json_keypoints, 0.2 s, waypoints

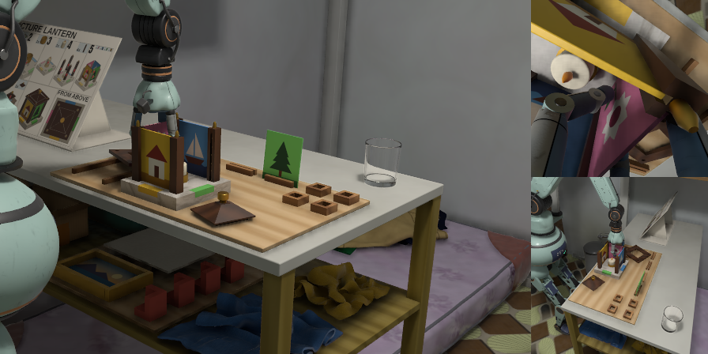R 412 69 864, 1 1 -100, 1 100 1, 13, tips 0 -15 146, 12 7 146, -13 8 146. Base. Camera -636 -1018 1298, 76 58 -30, 62 -78 4
{"arm": {"points": [410.9, 68.0, 983.5, 412.0, 52.3, 863.4, 412.3, 85.7, 863.7], "thumb": [0.0, -14.9, 146.4], "index": [12.4, 7.4, 146.2], "middle": [-12.5, 7.7, 146.4]}, "base": [0.0, 0.0, 0.000]}

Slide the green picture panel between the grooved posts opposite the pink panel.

{"arm": {"points": [410.9, 68.0, 985.5, 412.0, 51.6, 865.4, 412.3, 86.4, 865.7], "thumb": [0.0, -15.9, 146.4], "index": [12.4, 7.1, 146.0], "middle": [-13.7, 7.7, 146.7]}}
